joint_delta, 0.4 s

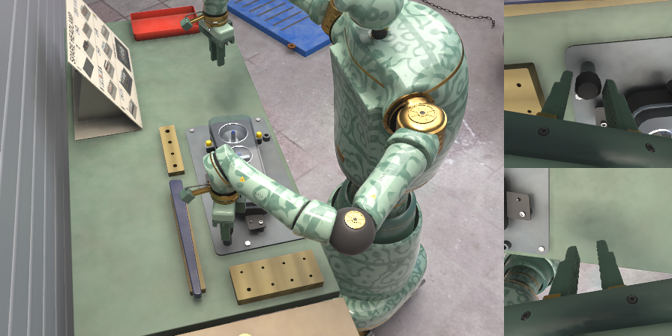R joints 115 60 -85 115 -122 127 -10, 452 -277 173, 0 0 -100, 37 -93 0, 22. L joints 93 45 -78 97 124 -118 -108, 541 241 63, 0 0 -100, -30 -95 0, 38. Torso joints 237. Base. Camera 677 1020 1083, -17 -67 -72, -97 24 0

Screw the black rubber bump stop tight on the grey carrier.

L559505418500502563958500 B500500500
